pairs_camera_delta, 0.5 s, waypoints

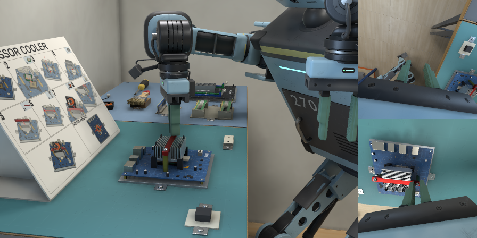R -11 23 905, 0 96 26, -18 -26 95, 13. L 260 22 650, 0 96 28, -99 -5 15, 34. Base. Camera 348, 1 -96 -28

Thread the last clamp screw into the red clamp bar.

R: position x=+0 y=+1 z=+0 rotation rx=+0.0 ry=-66.0 rz=-18.0 | L: position x=+0 y=+0 z=+0 | base forward=+0 left=+0 turn_left=+0.0
